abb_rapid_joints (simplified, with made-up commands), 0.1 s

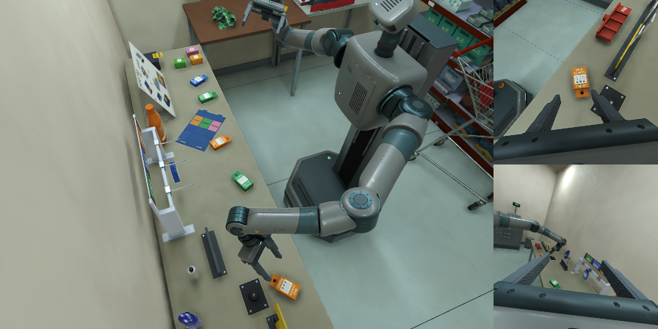R joints 10 61 44 135 -60 62 -18, 412 -310 474, 56 82 -7, 81 -54 22, 128. L joints 90 38 -103 64 83 -105 -23, 661 470 84, -31 39 -87, 75 67 3, 76. Torso joints 606. Base. Camera 839 711 1093, -19 -55 -81, -94 34 0
T_ROB_R: MoveAbsJ [10.3,61.5,43.9,135.4,-59.9,62.1,-18.1], v10, fine, tool0;
T_ROB_R: g_MoveTo 128.0;
T_ROB_L: MoveAbsJ [90.3,38.4,-103.3,64.3,82.8,-105.1,-22.9], v10, fine, tool0;
T_ROB_L: g_MoveTo 76.3;
Set_torso [606.1];
Set_base [0.0,0.0,0.0];

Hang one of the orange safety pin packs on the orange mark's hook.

T_ROB_L: MoveAbsJ [89.2,41.0,-105.9,62.5,82.1,-103.1,-28.0], v300, fine, tool0;
Set_base [0.0,0.1,0.0];
